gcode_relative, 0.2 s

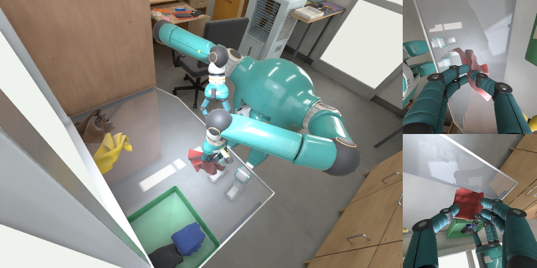R 365 -56 1019, 24 38 -89, -44 86 25, 40, tips 0 -29 145, 12 28 147, -12 28 147. L 470 42 967, -16 -2 -99, 96 -22 -15, 0, tips 0 8 146, 12 -8 146, -12 -7 147. Base. Camera 814 227 1574, -50 -38 -78, -71 69 12

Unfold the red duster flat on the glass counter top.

T1 G91 G1 X0.8 Y5.2 Z21.7 A-1.4 B-5.0 C3.7 S40.2
T2 G91 G1 X-4.5 Y8.5 Z20.8 A-1.0 B-2.0 C1.9 S0.0
